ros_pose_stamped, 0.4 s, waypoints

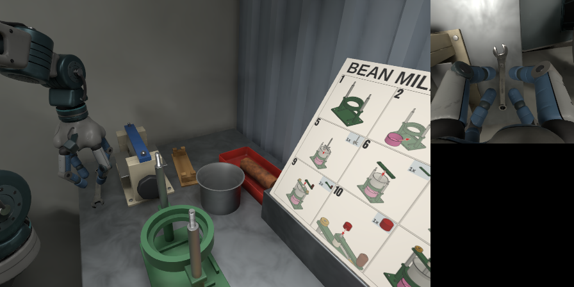R 367 86 59, 0 0 -100, -53 85 0, 37, tips 0 -28 157, 28 0 157, 0 28 158, -28 0 157. Base. Camera 364 -529 431, 45 75 -48, 85 -52 -2
pose: {position: {x: 0.3667, y: 0.0861, z: 0.0595}, orientation: {x: 0.278, y: -0.961, z: -0.001, w: 0.000}}
gripper: {position: 0.0372}
thumb: {thumb_x: 0.0000, thumb_y: -0.0278, thumb_z: 0.1573}
index: {index_x: 0.0284, index_y: 0.0000, index_z: 0.1573}
middle: {middle_x: 0.0000, middle_y: 0.0284, middle_z: 0.1576}
ring: {ring_x: -0.0282, ring_y: 0.0000, ring_z: 0.1573}
base: {forward: 0.0000, left: 0.0000, turn_left: 0.000}

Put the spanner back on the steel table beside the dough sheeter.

pose: {position: {x: 0.3678, y: 0.0861, z: 0.1406}, orientation: {x: 0.278, y: -0.961, z: -0.001, w: 0.001}}
gripper: {position: 0.0373}
thumb: {thumb_x: 0.0000, thumb_y: -0.0280, thumb_z: 0.1576}
index: {index_x: 0.0284, index_y: 0.0000, index_z: 0.1575}
middle: {middle_x: 0.0000, middle_y: 0.0290, middle_z: 0.1572}
ring: {ring_x: -0.0283, ring_y: 0.0000, ring_z: 0.1573}
